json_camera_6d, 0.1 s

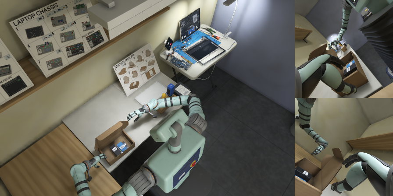R -112 159 1649, -65 72 25, -57 -25 -78, 57, tips 12 4 104, 17 74 105, 3 74 105. L -305 426 1515, 28 38 88, -57 80 -17, 58, tips 12 -4 105, 18 -75 105, 4 -75 105. Base. Camera 1597, 1 -59 -81
{"right": {"position": [-0.112, 0.159, 1.649], "rotation": [0.502, 0.649, -0.572, -0.570, -0.249, -0.783], "gripper": 0.057, "thumb": [0.012, 0.004, 0.104], "index": [0.017, 0.074, 0.105], "middle": [0.003, 0.074, 0.105]}, "left": {"position": [-0.305, 0.426, 1.515], "rotation": [0.772, 0.459, -0.439, -0.573, 0.802, -0.168], "gripper": 0.058, "thumb": [0.012, -0.004, 0.105], "index": [0.018, -0.075, 0.105], "middle": [0.004, -0.075, 0.105]}, "base": [0.000, 0.000, 0.000]}

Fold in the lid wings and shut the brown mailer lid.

{"right": {"position": [-0.119, 0.147, 1.652], "rotation": [0.419, 0.524, -0.742, -0.706, -0.326, -0.629], "gripper": 0.058, "thumb": [0.013, 0.004, 0.104], "index": [0.017, 0.075, 0.105], "middle": [0.003, 0.074, 0.105]}, "left": {"position": [-0.349, 0.430, 1.498], "rotation": [0.793, 0.318, -0.520, -0.427, 0.898, -0.102], "gripper": 0.058, "thumb": [0.012, -0.004, 0.105], "index": [0.018, -0.075, 0.105], "middle": [0.004, -0.074, 0.105]}, "base": [0.000, 0.000, 0.000]}
